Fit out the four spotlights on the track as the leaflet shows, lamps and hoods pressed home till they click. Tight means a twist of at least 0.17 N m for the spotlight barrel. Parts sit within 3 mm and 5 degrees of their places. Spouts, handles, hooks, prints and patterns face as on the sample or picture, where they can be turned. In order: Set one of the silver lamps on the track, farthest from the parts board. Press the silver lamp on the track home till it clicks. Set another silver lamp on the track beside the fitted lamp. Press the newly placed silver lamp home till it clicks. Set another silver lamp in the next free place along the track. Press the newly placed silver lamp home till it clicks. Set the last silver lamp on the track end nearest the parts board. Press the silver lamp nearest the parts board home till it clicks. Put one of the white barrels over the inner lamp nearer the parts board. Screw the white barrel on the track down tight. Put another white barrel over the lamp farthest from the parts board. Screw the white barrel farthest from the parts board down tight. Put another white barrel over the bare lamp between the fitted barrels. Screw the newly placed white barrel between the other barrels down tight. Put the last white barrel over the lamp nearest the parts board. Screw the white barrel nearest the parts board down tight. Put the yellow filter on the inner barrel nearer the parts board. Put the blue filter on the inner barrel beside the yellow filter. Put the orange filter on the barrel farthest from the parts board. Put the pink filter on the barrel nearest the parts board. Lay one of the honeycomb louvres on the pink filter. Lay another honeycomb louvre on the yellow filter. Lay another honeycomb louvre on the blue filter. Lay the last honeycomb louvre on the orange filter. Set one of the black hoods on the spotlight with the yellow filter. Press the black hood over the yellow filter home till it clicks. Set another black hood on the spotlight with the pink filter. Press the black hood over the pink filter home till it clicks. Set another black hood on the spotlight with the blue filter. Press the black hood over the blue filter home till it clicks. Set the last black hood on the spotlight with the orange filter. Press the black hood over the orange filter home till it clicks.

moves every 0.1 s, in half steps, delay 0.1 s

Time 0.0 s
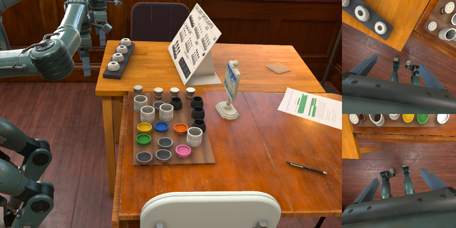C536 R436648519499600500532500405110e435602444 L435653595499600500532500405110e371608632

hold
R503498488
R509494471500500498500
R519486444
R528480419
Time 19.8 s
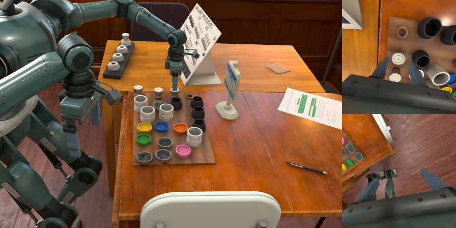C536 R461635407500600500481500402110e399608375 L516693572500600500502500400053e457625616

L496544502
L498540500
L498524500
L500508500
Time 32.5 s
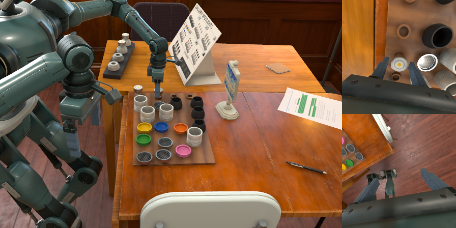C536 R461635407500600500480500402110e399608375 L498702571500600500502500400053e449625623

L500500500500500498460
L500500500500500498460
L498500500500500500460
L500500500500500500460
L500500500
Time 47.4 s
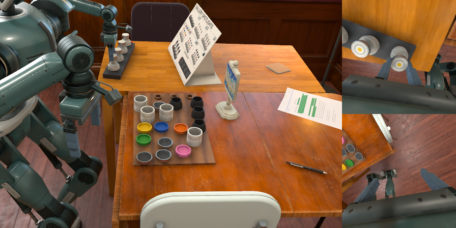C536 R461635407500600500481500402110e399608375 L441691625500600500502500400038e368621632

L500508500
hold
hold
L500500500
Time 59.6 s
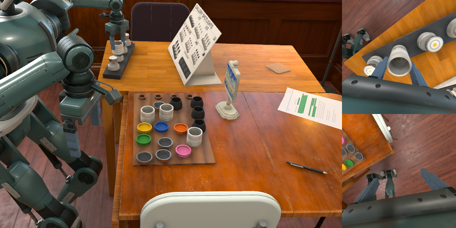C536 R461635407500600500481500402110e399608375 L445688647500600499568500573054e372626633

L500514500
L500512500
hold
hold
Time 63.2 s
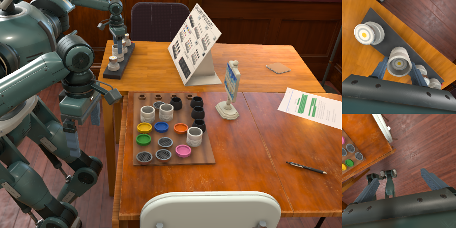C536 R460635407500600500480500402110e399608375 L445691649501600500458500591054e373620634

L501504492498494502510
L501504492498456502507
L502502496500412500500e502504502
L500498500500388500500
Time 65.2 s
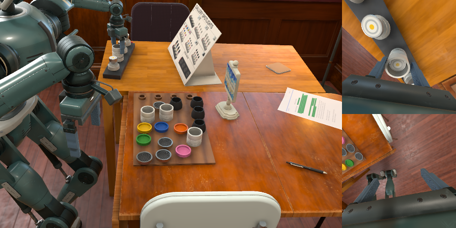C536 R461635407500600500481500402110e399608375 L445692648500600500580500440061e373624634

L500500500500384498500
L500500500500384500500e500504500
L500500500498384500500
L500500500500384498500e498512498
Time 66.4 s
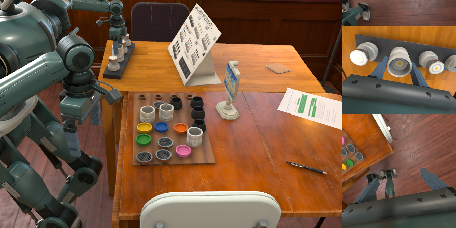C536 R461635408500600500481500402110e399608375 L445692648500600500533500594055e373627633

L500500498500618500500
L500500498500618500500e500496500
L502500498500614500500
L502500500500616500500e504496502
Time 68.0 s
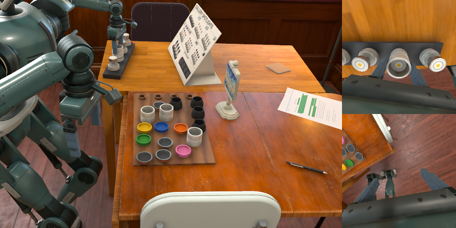C536 R461635408500600500480500402110e399608375 L445692648500600500449500414054e373622634

L502500496500616500500e502500500
L502500498500616500500
L502500500502614500497e500496500
L504500500502616500496
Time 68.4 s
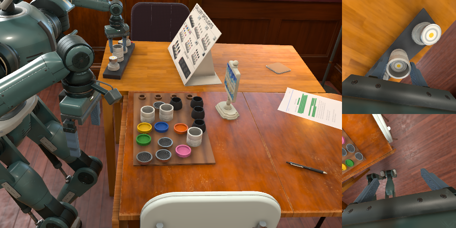C536 R460635407500600500481500402110e399608375 L445692648500600500402499479054e373621634

L504498500500618500508e502498500
L506498499500616500500
L506498501500616500500e502500502
L508498499500618500500
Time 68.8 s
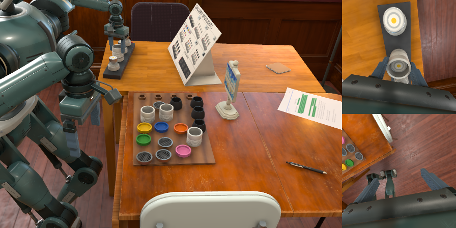C536 R460635407500600500481500402110e399608375 L444692648499600499418500558054e373620634

L508498499500610498500
L508498499500570498500e502502502
L508498497502528498500e500506500
hold
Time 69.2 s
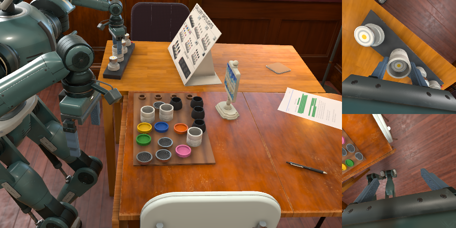C536 R460635408500600500481500402110e399608375 L444692648499600500458500591054e373620634

hold
L508498497500500498510
L508498497500500498507
hold
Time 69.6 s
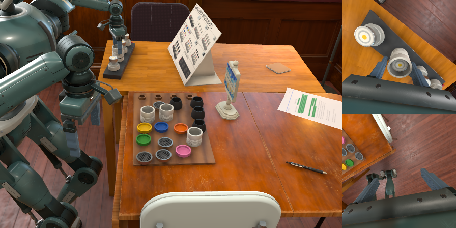C536 R461635407500600500480500402110e399608375 L445692648500600500459500591062e374620634

L500500500
hold
L504500504
L509500507500492500500
L507500505500454500500
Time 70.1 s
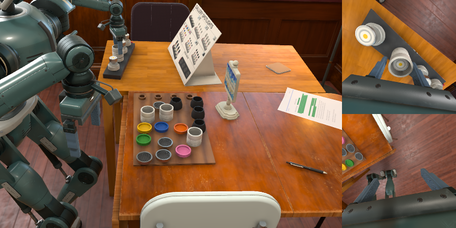C536 R461635407500600500480500402110e399608375 L446692648500600500458500591061e375620634

L502500502500412500500
L500500500500390500500e500504502
L500500500500384498500
L502500498500382498500e498506502
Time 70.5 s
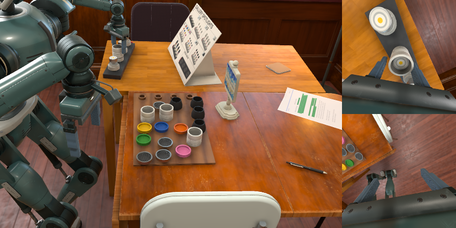C536 R460635408500600500481500402110e399608375 L446692649499600500413499550062e375620634

L504500498500384498500
L506500497500384498500e500510498
L506500499500384498500
L506500499500384498500
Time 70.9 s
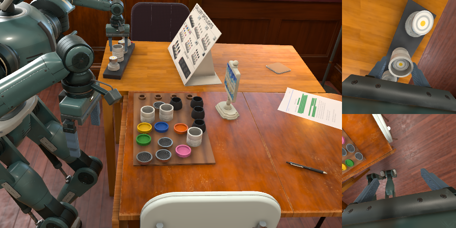C536 R460635407500600500481500402110e399608375 L445691649499600500405499469062e375621634

L508500499500384498500e500504500
L506500501500386496500e496510498
L504500504502384498500
L502502504502384498500e502504500
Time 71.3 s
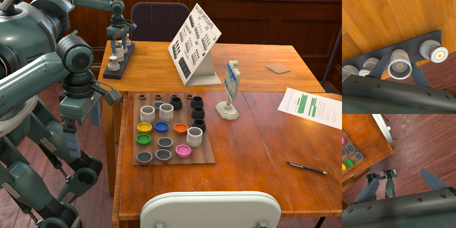C536 R461635407500600500480500402110e399608375 L446691648500600499459499409061e375622634

L502500502500384498500
L500500500500384498500e496506498
L498500500500384500500
L500500500500384500500e496510498
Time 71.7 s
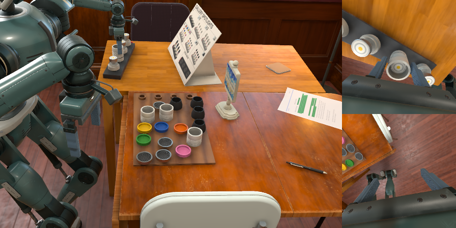C536 R461635407500600500480500402110e399608375 L446692649500600500540500408061e375623634

L500500500500384498500
L500500500500384498500
L500500498498384498500e502506500
L504500498498386498500
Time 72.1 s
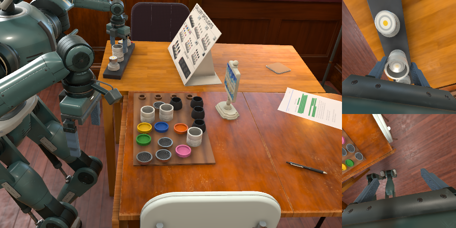C536 R461635408500600500481500402110e399608375 L446692649500600500595500468062e374624634

L504500496500384498500e502510500
L506500497500384498500
L508500499500386498500e500508500
L508500501500386498500e500508500
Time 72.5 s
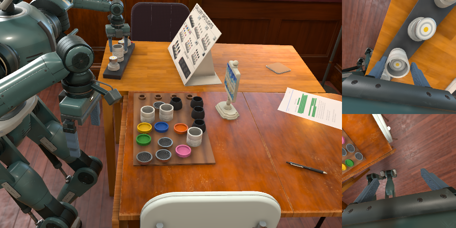C536 R460635407500600500480500402110e399608375 L445692649499600500587501549062e374625634

L508500501502384498497e502512500
L504500504502384498500e498512498
L502500504502400498500
L500500502500476498500
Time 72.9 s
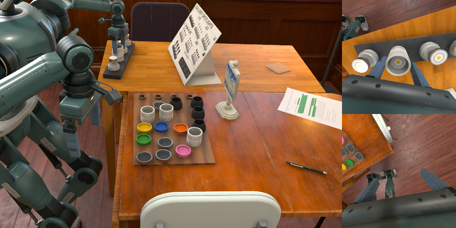C536 R461635407500600500480500402110e399608375 L446692649500600500524500597061e374627634

L502500500500562500500
L500500502502608502497e504496502
L500500502502618502500
L501500506502618500500
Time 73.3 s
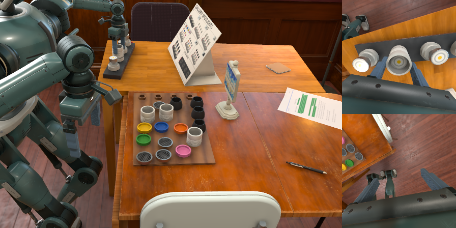C536 R461635407500600500480500402110e399608375 L446692648499600499560501580058e374626634

L503500508502618500500e498492500
L505500508502620498500e500498500
L509500505500620498500e504498502
L510500503500618498500e504498502
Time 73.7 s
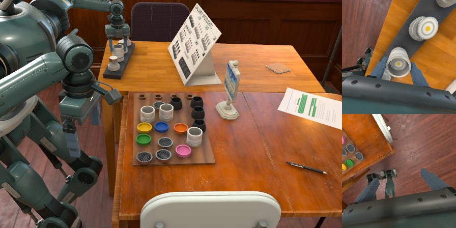C536 R460635407500600500481500402110e399608375 L445692649499600500599501510057e374624634

L510500501500620500497e502494502
L508500497500620500496e502492502
L508500497500620498500e504492502
L508498497500620498497e500496500
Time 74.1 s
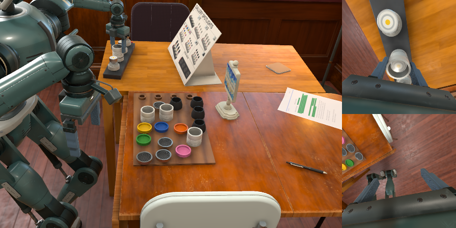C536 R460635408500600500481500402110e399608375 L445692649499600500574501433054e374623634

L506498497500618500500e504496502
L506498497500618500500
L506498499500618500500e504494502
L504498502500618500500
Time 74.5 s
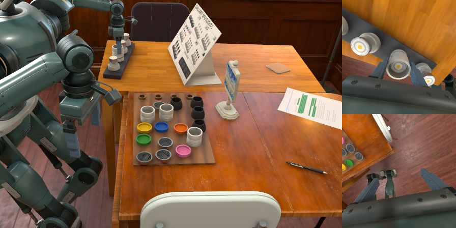C536 R461635407500600500480500402110e399608375 L446692648500600499500499400054e375622634

L504498504502618500500e500500500
L504498504502618500500
L505498506502620500500
L505498508502620500500e500496500
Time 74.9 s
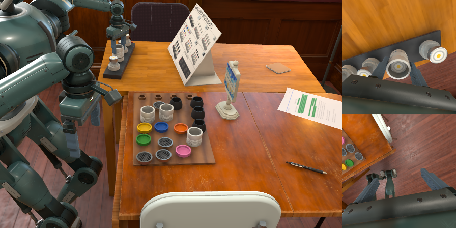C536 R460635407500600500480500402110e399608375 L446692648499600499426499432054e375621634

L505500508502618500500e500502500
L505500506500618500500e502498502
L507500505500618500500
L509500505502620498500e502496502
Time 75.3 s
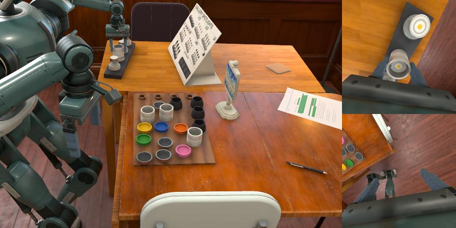C536 R460635407500600500481500402110e399608375 L445692648499600499400499509054e375620634

L509500505502620498500e502502500
L508498503500618498500e502502502
L508498501500610500500e504498502
L510498501502572498500
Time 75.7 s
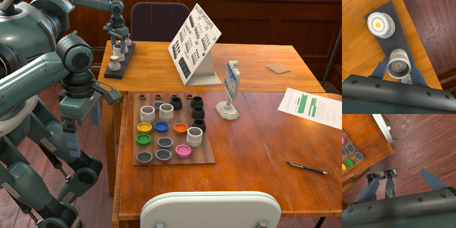C536 R460635408500600500481500402110e399608375 L445692649499600499439500579054e375620634

L508498499502530498500
hold
hold
L508498499500502498507
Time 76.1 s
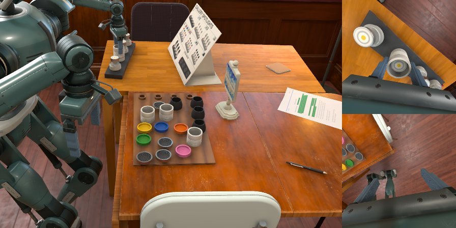C536 R460635408500600500481500402110e399608375 L445692649499600500457500590054e375620634

hold
hold
hold
hold
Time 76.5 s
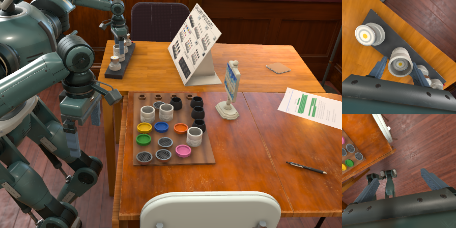C536 R461635407500600500480500402110e399608375 L447692649500600499458501591061e375620635

L502500504
L507500507500494500500
L507500505500454500500
L504500502500412500500e504502504
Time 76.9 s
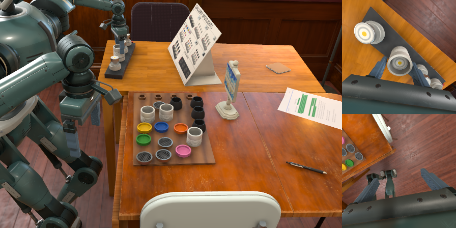C536 R461635407500600500480500402110e399608375 L447692650500600499447501585061e376620635

L500500500500390500500
L500500500500386500500e500504502
L500500500500384500500
L502500498500384498500e500504502
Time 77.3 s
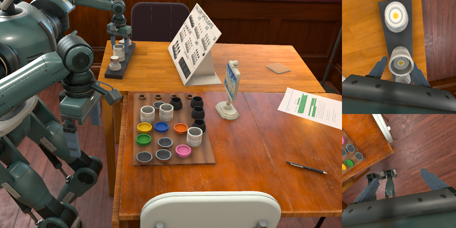C536 R461635408500600500481500402110e399608375 L447692650499600500402499520061e376620635

L504500498500384498500e498508498
L506500497500384498500
L506500499500384498500
L508500499500386498500e502506500
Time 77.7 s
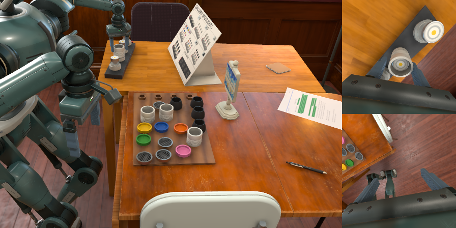C536 R460635407500600500481500402110e399608375 L446692650499600500420499441062e376621635

L508500501500386498500e500510500
L506500503502384498500e500508500
L502500504502384498500
L502500502500384498500
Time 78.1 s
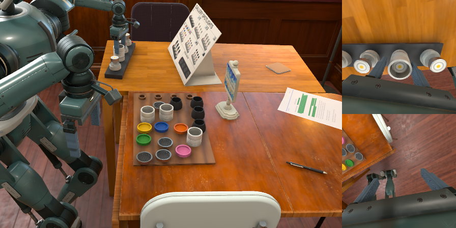C536 R461635407500600500480500402110e399608375 L448691650500600500489500401061e376622635

L500500500500384498500e496506498
L500500500500384500500
L500500500500384500500e496508498
L500500500500384498500
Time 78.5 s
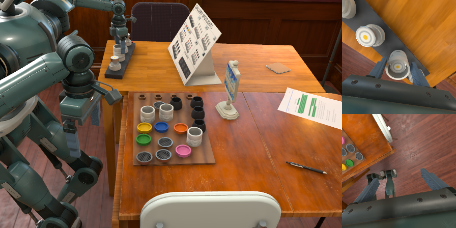C536 R461635407500600500481500402110e399608375 L448691650500600500566500425061e376623635

L500502500500384498500
L500502498498386500500e500506500
L502500498500384498500
L504500500500384498500e502510500
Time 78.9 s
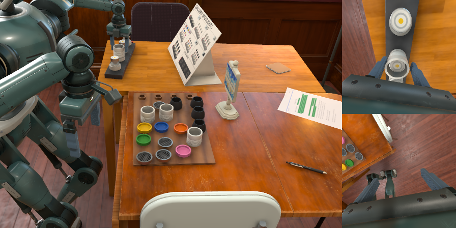C536 R460635407500600500481500402110e399608375 L447692650499600500600501499061e375624635

L506500499500384498500
L506500499500386498500e502510500
L506500499500386498500
L506500501502384498497
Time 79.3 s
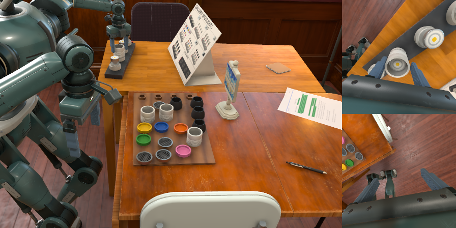C536 R460635407500600500481500402110e399608375 L447692649499600499569501573062e375625634

L506500503502384498496e500506500
L507500505502400498500
L503500506502476498497
L500500504502560500500e500498500
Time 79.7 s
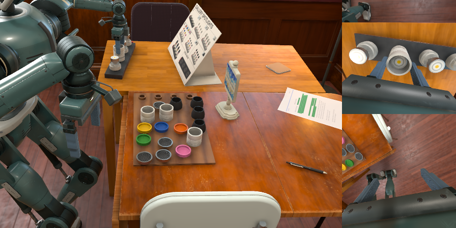C536 R461635407500600500480500402110e399608375 L448692649500600499517501598056e376626635

L499500506502606500497
L499500508502618500500e500496500
L501500510502618500497e500498500
L503500508502618500500e504496502
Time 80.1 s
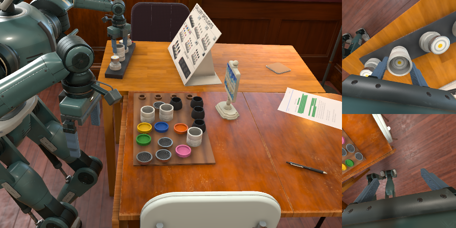C536 R460635407500600500481500402110e399608375 L447692649499600499581501558054e375625635

L505500508502618500500e504494502
L505500506502620500496e504494502
L507500505500618498508
L507500505500618500500e504498502
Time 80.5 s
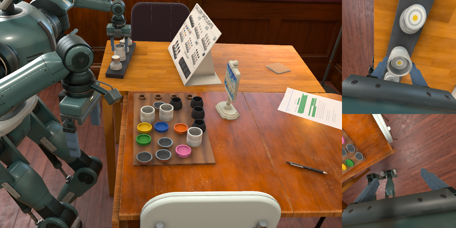C536 R460635407500600500481500402110e399608375 L446692649499600499598501479054e375623635

L509500505502620500500
L508500501502620498500
L508500499500620498500e504494502
L508500497500620500500e504498502
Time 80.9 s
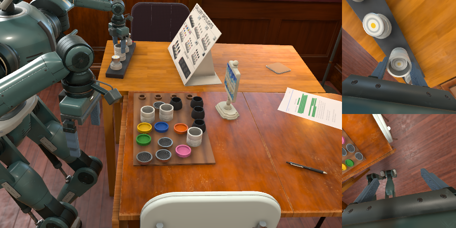C536 R460635408500600500481500402110e399608375 L446692650500600500550500414054e375622635

L508498497500620500500e504498502
L508498495500618500500e504496502
L508498495500620500500e504498502
L506498495500620500500e504496502
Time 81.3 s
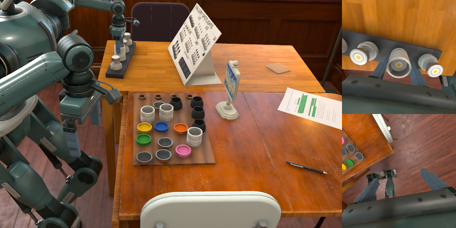C536 R461635408500600500480500402110e399608375 L447692650499600500470499405054e376622635

L504498496500620500500
L504498496500618500500e500496500
L504498496500618500500
L506498495500620500500e498500498
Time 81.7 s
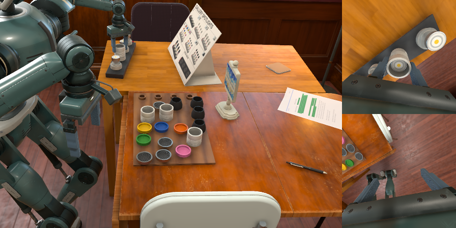C536 R460635407500600500480500402110e399608375 L447692650499600500409499458054e376621635

L506498497500620500500
L506498497500618500500e504502500
L506498497498618500500
L506498497498618500500
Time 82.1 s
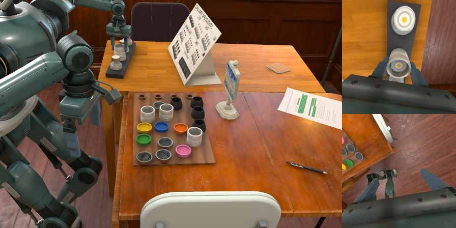C536 R460635408500600500481500402110e399608375 L447692650499600500408499539054e376621635

L508498497500620500500e502498504
L508498497500612498500e502502500
L508498497500572498500
L508498495500530498500
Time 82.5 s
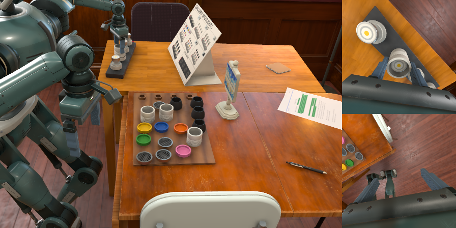C536 R460635408500600500481500402110e399608375 L446692650499600500455500589054e376620635

hold
hold
L508498495500458498510
L508498495500410498507e502504502
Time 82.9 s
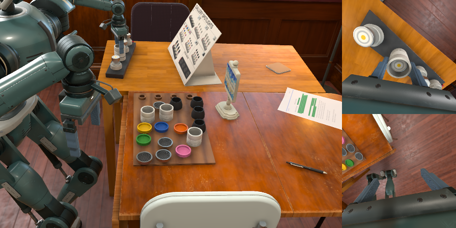C536 R460635408500600500480500402110e399608375 L447692650500600500448500585057e376620635

L506498497500388498500e502506500
L502498498500386498500
L502500498500384500500e500500502
L502500498500384500500
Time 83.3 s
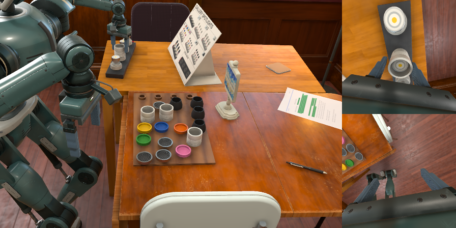C536 R461635407500600500480500402110e399608375 L447692650500600500402500520061e376620635

L502500500500384500500e500504502
L500500500500384498500
Re500498500 L500500502500384498500e498508498
L498500502500386500500
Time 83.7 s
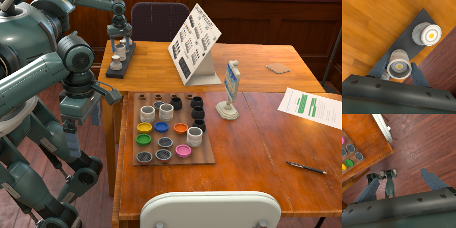C536 R461635407500600500481500402110e399608375 L448692650500600500419500441061e376621635

L500500500500386500500e500504500
L500500498500384500500
L500498500500384498500e498510498
L500500500500384498500
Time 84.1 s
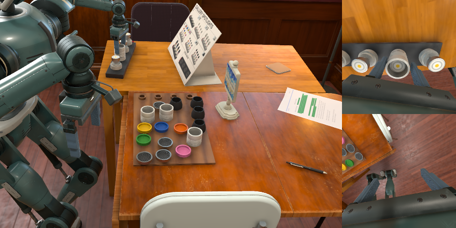C536 R461635407500600500481500402110e399608375 L448691650500600500489500401061e376622635

L500502500500384498500
L500502500498386500500e500506500
L500500498498384500500
L500500498500384498500
